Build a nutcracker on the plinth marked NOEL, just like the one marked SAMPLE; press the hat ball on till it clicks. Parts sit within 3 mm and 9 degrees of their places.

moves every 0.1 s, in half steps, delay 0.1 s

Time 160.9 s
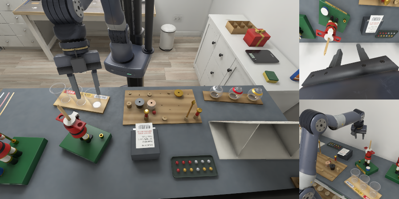C552 R459594324510591461592507539048e457528431

R577562539513472506500
R576560538513474506500
R576560538512474505500
R578564537512472505500
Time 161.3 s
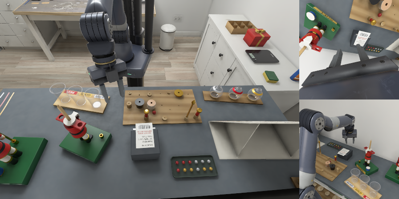C552 R477608332511595472581507558048e461529430

R574564536513474503500
R574564536513474503500
R570564535512474502500
R562560532510476501500
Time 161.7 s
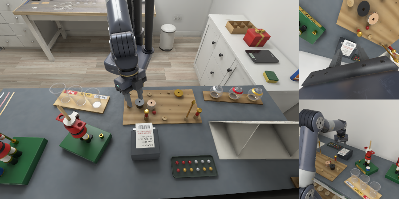C552 R493622340513598484567504574048e467531426

R551556527508482499500
R534550518506488500500
R517542511
R503530505500498500500
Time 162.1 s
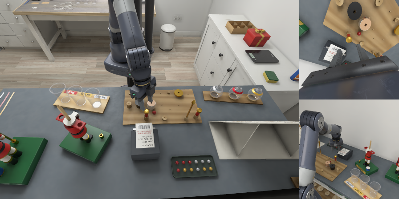C552 R503634345514599491558499582048e472534421

R499522502
R499514502
R499506502
R499502502
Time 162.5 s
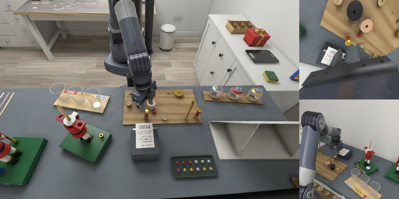C552 R504639345514599491558500582048e473536418

hold
hold
hold
R499508502501500498489
R499520502
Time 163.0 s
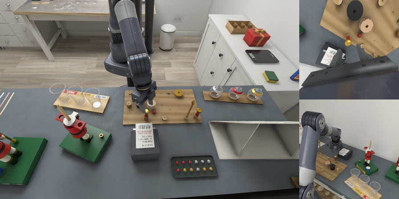C552 R504640345514599491558499582042e473536418

R499530502
R497534503
R499528502
R497516500
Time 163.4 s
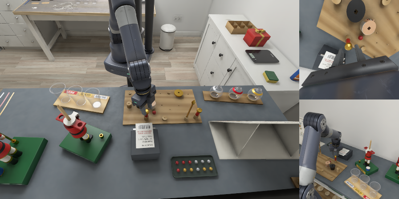C552 R504646345514599492558499582037e474538415

R499506502
hold
hold
hold
R497498503500500500464
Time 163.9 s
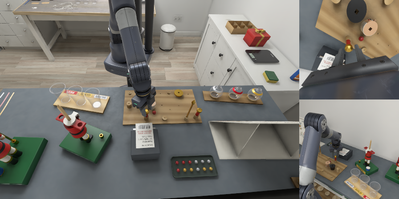C552 R504648345514599491558499582037e475539414

hold
hold
hold
hold
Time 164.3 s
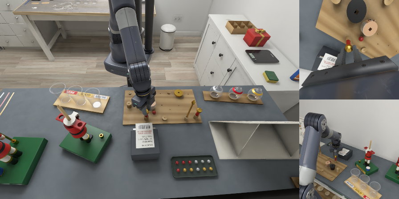C552 R504648345514599492558499582024e475539414

hold
R497492500
R497480500
R499456502
R497430503
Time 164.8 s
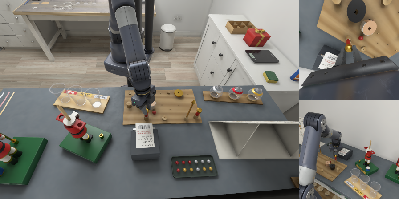C552 R504645345514599492558499582023e474538415

R489412509
R476404519
R465402526
R458404528
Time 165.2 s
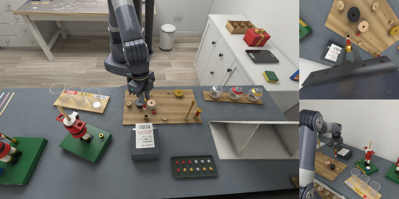C552 R500626347515599491558499582023e471532424

R454404532
R452408535
R446410533
R441416529
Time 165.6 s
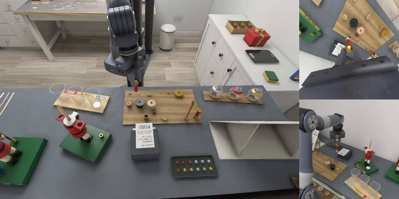C552 R491605354515598491557499582023e465526438

R431420523
R423430514
R412444499500502500500
R402468483
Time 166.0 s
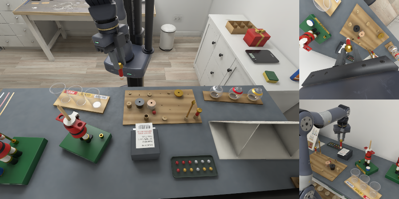C552 R475589358515598491557499582023e460524447

R401488466
R409502450
R414510435
R423514427
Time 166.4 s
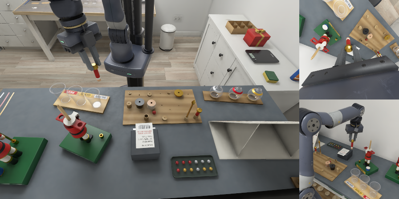C552 R455586349515598491558498582023e456525440

R430516422499502502500
R434516420
R440516426
R450514435
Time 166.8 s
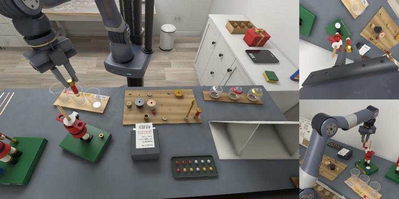C552 R439590332515598491558499581023e450533422

R461512447
R471510457
R479506469
R486502480
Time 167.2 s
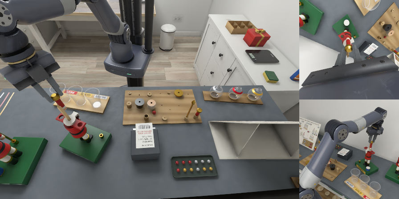C552 R431593320515598491558499581023e444543408

R491500489
R495500496
hold
R499498502
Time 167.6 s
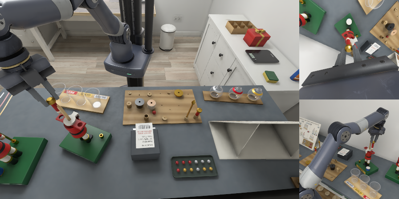C552 R429593317515598491558499581023e443546404

R499498502
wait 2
R493508499
R486516498
R487522500
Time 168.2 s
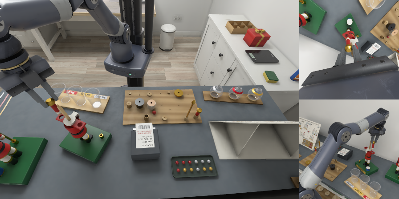C552 R428594317515598491558499581023e442547404

R494522500497500500500
R499522502
R500524503
R500540503
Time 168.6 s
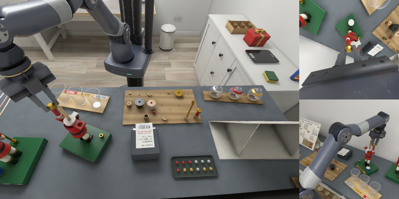C552 R427600316515598489558500581023e442547404

R500552503
R500554503
R499548504
R499536504
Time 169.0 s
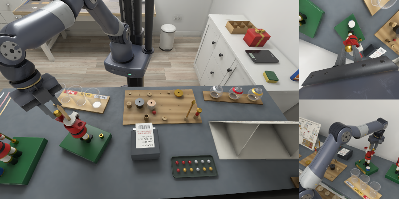C552 R427611316515598490559500581023e442547404

R499520502
R499508502
R500502503
hold
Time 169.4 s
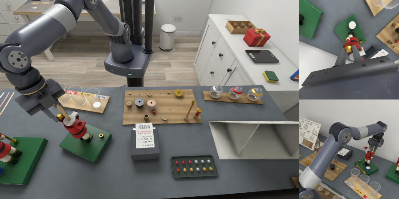C552 R427615316515598489559500581023e442547404

hold
R500500503500500500514
hold
hold
hold
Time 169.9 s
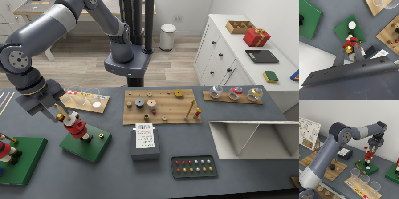C552 R427615317515598489559500581037e442547404

R499490502
R499478502
R500458503
R500432503
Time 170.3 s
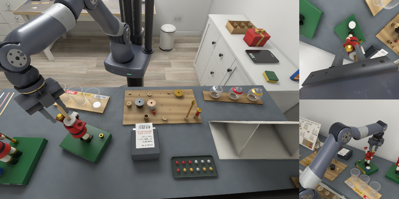C552 R427613316515598489559500581037e442547404

R500412503
R505400504
R525410508499494504500
R557426514496484507500
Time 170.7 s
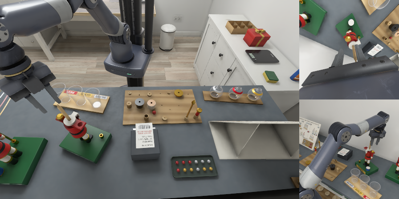C552 R428596317514598489559500581037e442546404

R581448521494478510500
R592464525494476513500
R599474526493474515500
R597482524493474515500
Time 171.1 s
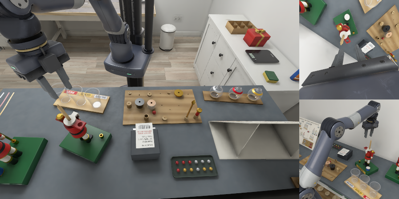C552 R444583320508599487546508589037e451540410

R597484524496476515500
R597486524496476515500
R599488526496474515500
R599490526496472515500
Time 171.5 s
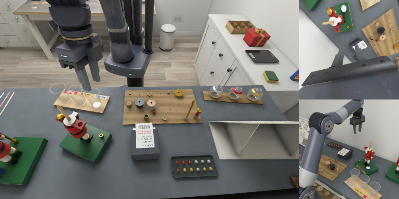C552 R465580325499599484527516595037e461534419

R600494524497474516500
R600494524497474516500
R599496526497474516500
R596498526499474517500
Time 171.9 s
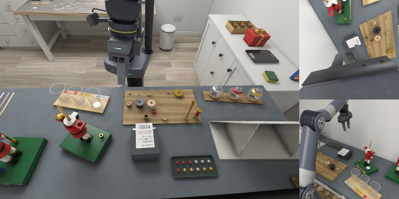C552 R488579330491598480505520598037e470533423

R599504526499476517500
R598512523500476516500
R596522523500476516500
R591530522500476516500
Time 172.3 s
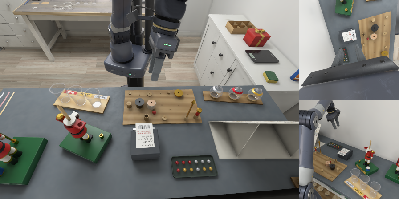C552 R510580335482596477483520596037e480535423

R588538522501476517500
R586548523501478517500
R581556521501480514500
R575560519502482513500
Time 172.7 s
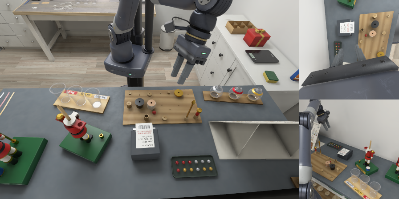C552 R530589340474593474464516592037e492540422

R571568518502482513500
R568574518502482513500
R565576519502484513500
R562576516501486511500
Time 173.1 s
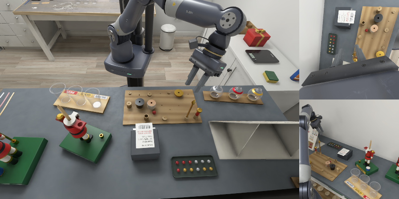C552 R546604344468590471450510586037e504547420

R561576515502486510500
R560578516504486511500
R552576513502486510500
R541566511501490508500
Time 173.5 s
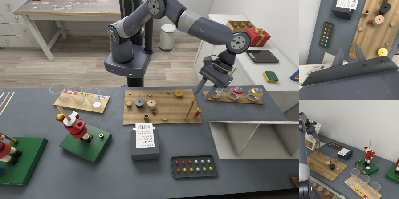C552 R560621347463588470441503580037e516559418

R526554509500494506500
R512546505502496501500
R502534501
R499522502
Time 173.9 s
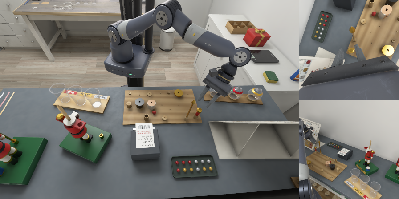C552 R567634349461587468436499577037e522568417

R499514502
R499508502
hold
hold
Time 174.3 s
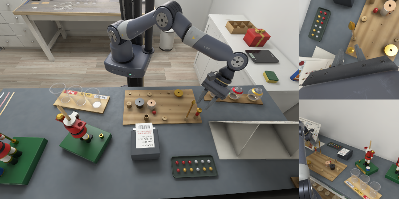C552 R567639349462587468436500577037e523569416

hold
R499508502
R497520500502500501500
R497532500
R499536502
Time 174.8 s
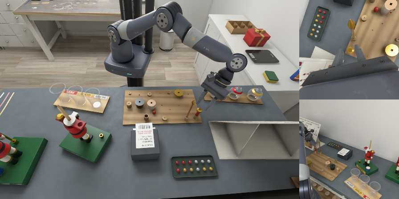C552 R567642348461587469436499577037e523571415

R499528502
R499516502
hold
hold
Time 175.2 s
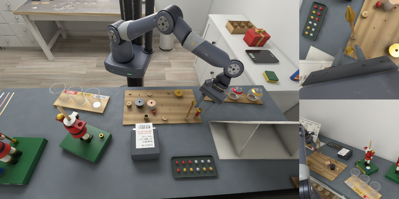C552 R567647348461587469436499577037e524572415

hold
R497498500500500500463
hold
hold
R499498502
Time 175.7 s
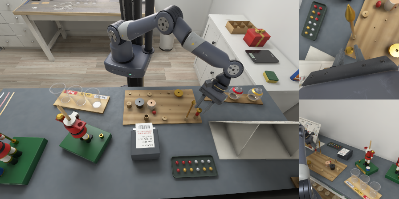C552 R567647348461587469436498577029e524572415

hold
hold
R499492502
R499478502
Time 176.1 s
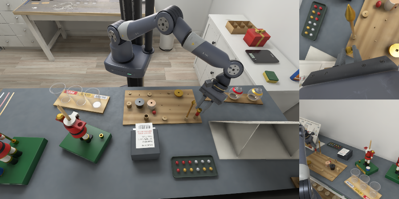C552 R567647348461587469436498577023e524572415

R499454502
R499428502
R499406502
R496396502
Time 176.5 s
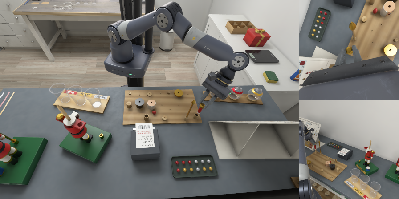C552 R567635348461587469436499577023e523569416

R497390500
R497392500
R484400497
R457412489500504500500
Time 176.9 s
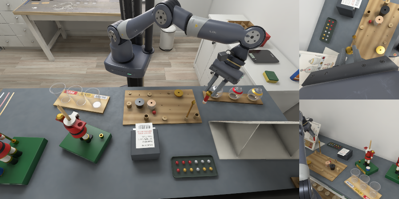C552 R567612348461587469436499577023e521566417

R429434479500506500500
R410458474500506500500
R398470472500506500500
R397476470500506500500
